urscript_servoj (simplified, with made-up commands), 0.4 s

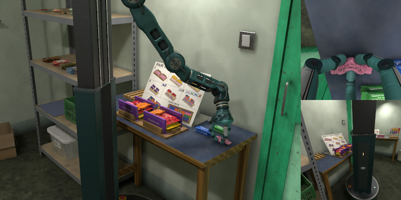R joints -24 27 39 -43 -69 -76, 488 103 20, 0 0 -100, -46 89 0, 22, tips 0 -19 152, 16 9 152, -17 10 152. Torso joints 824. Base. Camera 614 -1328 730, -30 89 -34, 95 32 1
servoj([-0.4170, 0.4671, 0.6814, -0.7565, -1.2115, -1.3302])
rq_move(217)
set_thumb([0.000, -0.019, 0.152])
set_index([0.016, 0.009, 0.152])
set_middle([-0.017, 0.010, 0.152])
set_torso([0.824])
set_base([0.000, 0.000, 0.0000])

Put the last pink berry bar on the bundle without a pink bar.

servoj([-0.4170, 0.4037, 0.9018, -0.7231, -1.3282, -1.4421])
rq_move(222)
set_thumb([0.000, -0.018, 0.152])
set_index([0.015, 0.009, 0.152])
set_middle([-0.016, 0.009, 0.152])
set_base([0.000, 0.000, 0.0002])
